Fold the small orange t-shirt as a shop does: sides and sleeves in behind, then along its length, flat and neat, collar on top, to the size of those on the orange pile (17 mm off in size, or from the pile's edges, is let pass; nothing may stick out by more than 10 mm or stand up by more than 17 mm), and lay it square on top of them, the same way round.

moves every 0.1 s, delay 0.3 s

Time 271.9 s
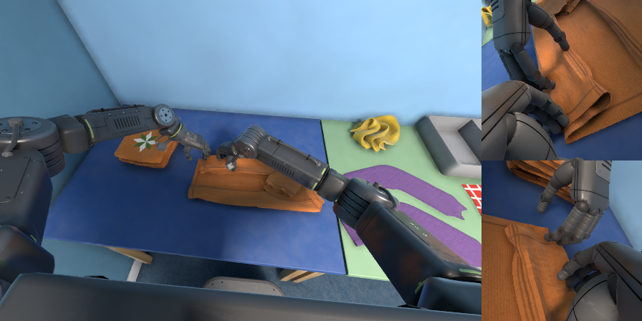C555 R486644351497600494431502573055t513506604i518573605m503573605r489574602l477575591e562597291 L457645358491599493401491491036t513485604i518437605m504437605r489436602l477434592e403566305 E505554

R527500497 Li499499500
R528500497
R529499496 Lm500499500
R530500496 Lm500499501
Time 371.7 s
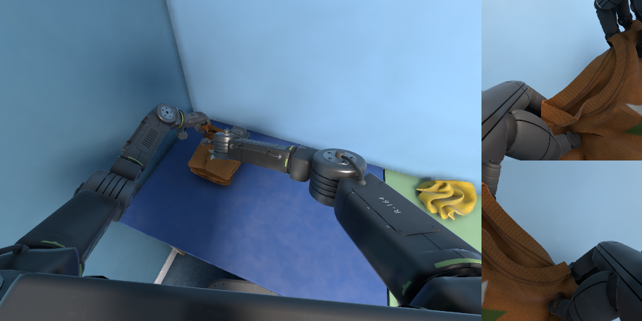C555 R492641374502596526536475590000t512536603i518548606m504549606r489542603l477542592e544583301 L463642389523597512429525434000t519463603i518448607m503454605r489459603l477457592e422598296 E505554

R493477484e504483508 L494478484
R492477482501500500500e501465514 L493478482
R492478481e496451517 L493478481501500499500
R493479480e491444517 L493478480
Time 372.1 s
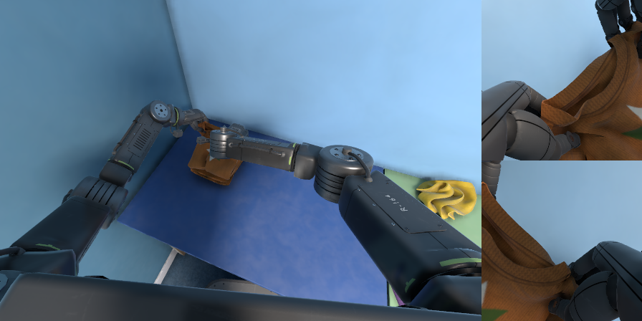C555 R490635371502596527536474590000t512536603i518548606m504549606r489542603l477542592e547581302 L461635385524596512430525434000t519463603i518448607m503454605r489459603l477457592e417599293 E505554

R495480480e490445513 L492478479
R495480479e487450509 L492480478
R494480479499501499500e486454505 L492480478500501500500
R493481478e482459503 L492481478
